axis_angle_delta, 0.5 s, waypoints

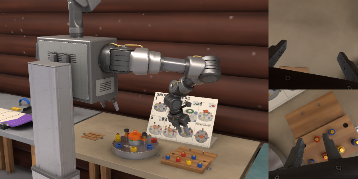R 478 -333 162, 45 -7 -89, -13 -99 1, 40. L 548 260 175, 47 0 -88, 0 -100 0, 110. Base. Camera -961 -1136 788, 76 60 -23, 62 -79 -1

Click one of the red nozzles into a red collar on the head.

right position: 0.3 -0.2 -12.4; rotation: 0.14 -0.17 -0.97 3.1
left position: 0.0 0.1 -0.1
base: 0.0 0.0 0.0
